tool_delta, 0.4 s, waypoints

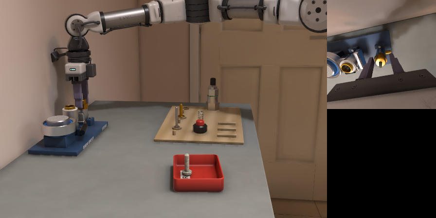R -248 277 1128, 0 100 -1, 12 1 99, 44. Base. Camera 360, 0 26 97, 100 2 0

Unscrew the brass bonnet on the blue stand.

R499500500500500606500 B500500500
